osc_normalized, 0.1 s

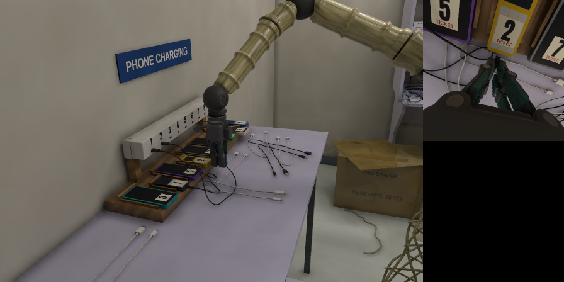R 809 -280 856, 0 0 -100, -47 -88 0, 8. Base. Camera 901 799 1356, -6 -93 -36, -100 8 -5

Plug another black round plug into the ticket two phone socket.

[0.024, -0.011, 0.002, 0.000, 0.000, 0.000, 1.00, 0.000, 0.000, 0.000]
